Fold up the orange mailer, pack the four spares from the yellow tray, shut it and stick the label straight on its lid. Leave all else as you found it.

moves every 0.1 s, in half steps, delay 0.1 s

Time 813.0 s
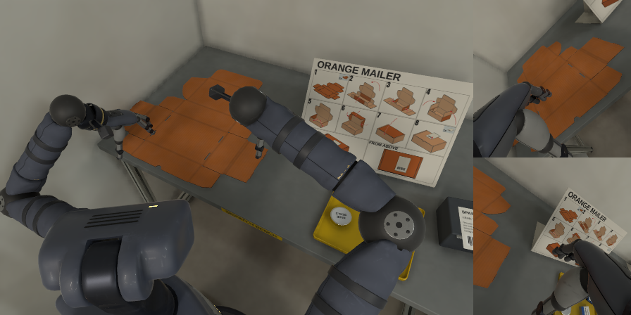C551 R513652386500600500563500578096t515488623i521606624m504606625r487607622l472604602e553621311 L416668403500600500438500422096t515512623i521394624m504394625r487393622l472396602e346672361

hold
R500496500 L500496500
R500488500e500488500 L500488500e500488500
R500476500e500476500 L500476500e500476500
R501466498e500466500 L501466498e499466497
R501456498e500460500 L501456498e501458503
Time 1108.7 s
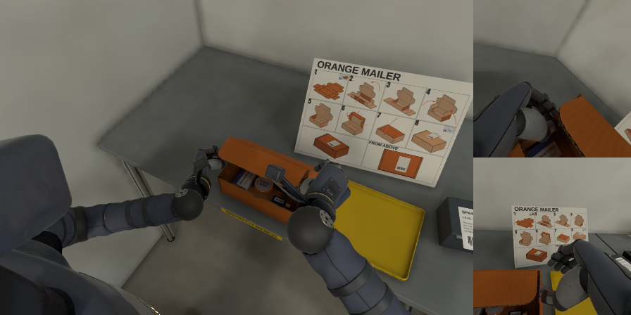C551 R531650355485581556577474559041t515519624i521575625m504575625r488576622l473577609e566653256 L482675394572541556561500421000t516459623i521444625m504445624r487446621l473446609e387678345

R476472528491482467500i500503500m500503500r500503500l500503500e501468560
R471472532490484469500t500497500i500503500m500503500r500503500l500503500e497466567
R457476540490484469500t500497500i500503500m500503500r500503500l500503500
R441482550490484472500
R425494557493488480500
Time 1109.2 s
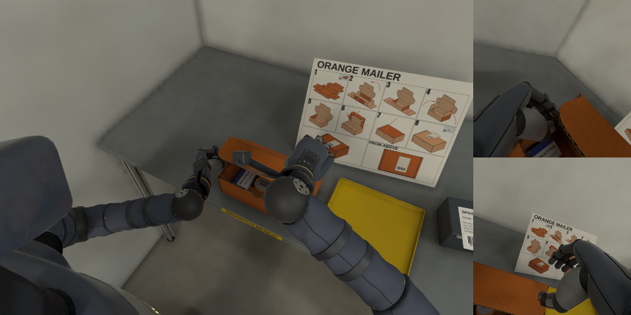C551 R524643363501588547556461573050t515514624i521580625m504580625r488580622l473582610e565645274 L482675394572541556561500421000t516459623i521444625m504445624r487446621l473446609e387678345

R416506561497494489500e444496590
R420514554e442500576
R432514545e448502558
R459508528
R485504510
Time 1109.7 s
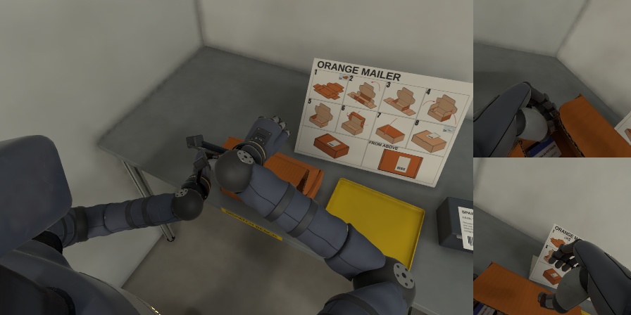C551 R504644377508589544548458577053t515513624i521581625m504581625r488581622l473583610e551644296 L482675394572541556561500421000t516459623i521444625m504445624r487446621l473446609e387678345

hold
hold
R500522496
R498544492500498500500 Lt500487495m500502500r500501500
R499546490
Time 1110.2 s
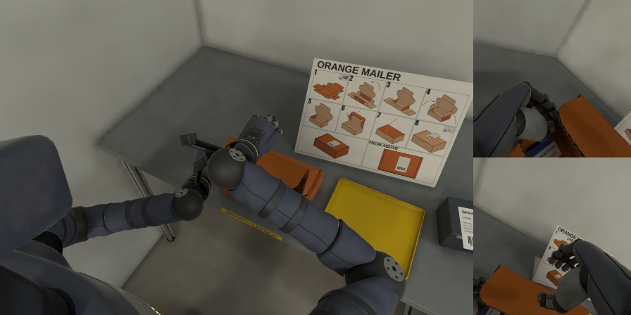C551 R502648378508589544548458577053t515513624i521581625m504581625r488581622l473583610e549647296 L482675394572541556561500421000t516459623i521444625m504445624r487446621l473446609e387678345

R501534494 Lt500490496i500506497
R502520496 Lt500497499i500502499m500501499
Lt500501500i500499500m500500499r500499500
R500502500 Lt500502500i500498500m500498499r500497500l500498500
Rt500498500 Lt500502500i500497500m500497500r500496500l500497500
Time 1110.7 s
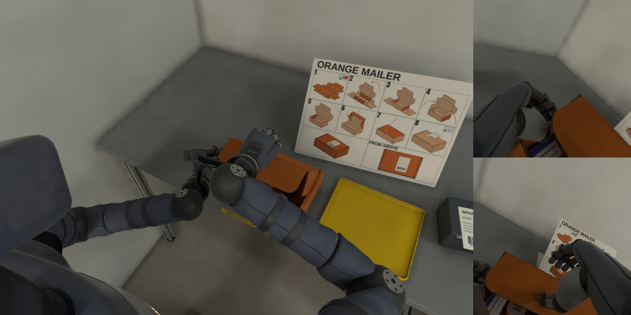C551 R502654377508589544548458577052t515513624i521581625m504581625r488581622l473583610e550649293 L482675394572542555561500421001t516460624i521444625m504445625r487447621l473446609e387678345

hold
Rt500498501 Lt500504500i500496500m500496500r500496500l500496500
Rt499498501 Lt500505500i500498500r500494500l500493500
Li500498501m500497501
Lt499504501m500498501r500496501l499494500
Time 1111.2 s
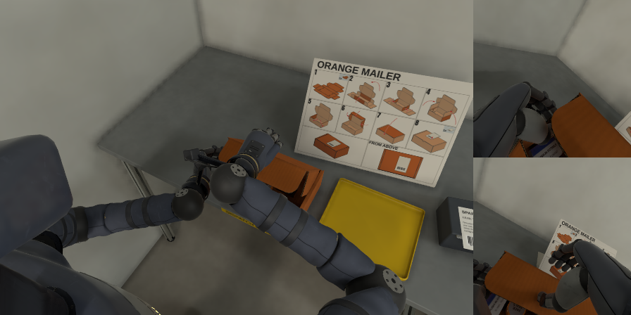C551 R502654377507589544548458577053t515513625i521581625m504581625r488581622l473583610e550649293 L482676394572542555561500421010t516465624i521439624m504440624r487441621l473441609e387678345

Lt499505501i500496501m500495501r500496501l499494500
hold
Lt500503500r500497500
hold
Lt500503500i500497500m500498500r500497500l500498500
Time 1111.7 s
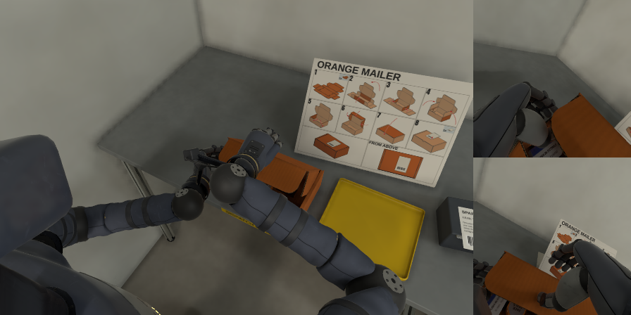C551 R502654377507589544548458577053t515513625i521581625m504581625r488581622l473583610e550649293 L482676394572542555561500421021t515471624i521435626m504435625r487434622l472432609e387678345

Lt500503500m500497500r500497500
Rt499498499 Ll500498500
Lm500499500
hold
hold
L496498498
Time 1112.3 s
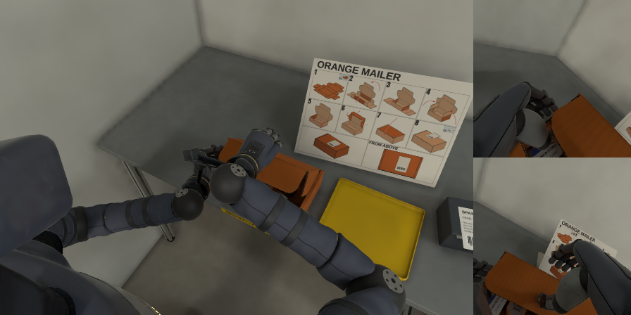C551 R502654377507589544547458577054t515512624i521581625m504581625r488581622l473583610e550649293 L482676394572542555561500421027t515474624i521432626m504432625r487431622l472430609e387678345

L483490486
L467480477500502500500
Rt500500501 L459474480502512505500
L460476489503524511500e424462522
Rt500501500 L470482504502532513500e421448532
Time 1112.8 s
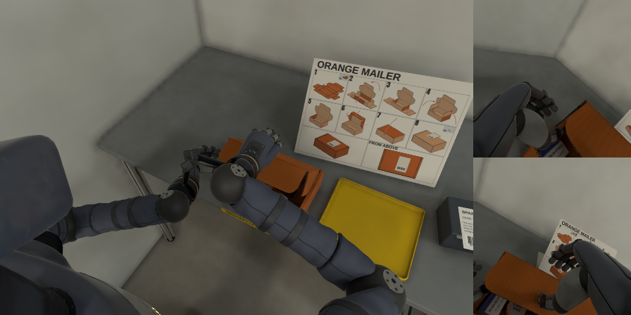C551 R502654377507589544548458577054t515512624i521581625m504581625r488581622l473583610e550649293 L475672390574544551556502417027t515474624i521432626m504432625r487431622l472430609e380677344

L484490516502534513500e429442534
L490492522503536515500
L492492523503536515500
L492490523503534515500
L493492521503534515500
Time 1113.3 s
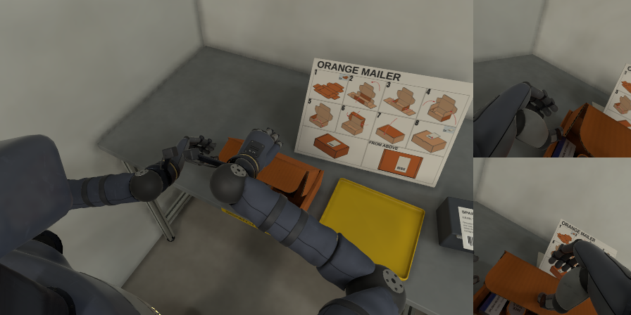C551 R502654377507589544547458577053t515512624i521581625m504581625r488581622l473583610e550649293 L472669394580553528526510404027t515474624i521432626m504432625r487431622l472430609e362662353

L493494521503536515500
L492494523503536515500
Rt501501501 L492492523503536515500
L492492523501536514500
L493492521501534514500
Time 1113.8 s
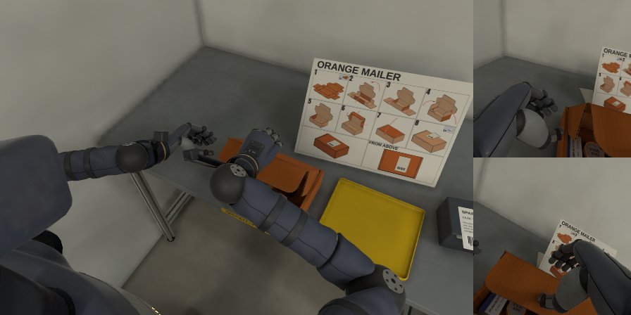C551 R502654377508589544547458577053t515512624i521581625m504581625r488581622l473583610e550649293 L470668398577564503493514401027t515474624i521432626m504432625r487431622l472430609e352645359

L493492521503534515500
L495494522503536515500
L495492522504536514500
L495492522504534514500
L493492521503534515500
